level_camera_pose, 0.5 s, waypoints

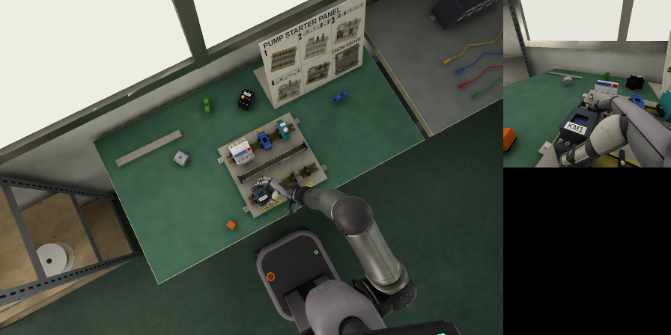R 40 1125 87, -65 68 -34, -46 0 89, 73, tips 12 -3 105, 19 83 106, 5 82 106, -8 37 47. Base. Camera 1204, 0 99 16, 100 0 0
R510781272435568466454500589073t500500500i500500500m500500500r500500500 B500500500

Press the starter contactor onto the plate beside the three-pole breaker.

R510783272435568466454500589057t501525501i499487502m501486499
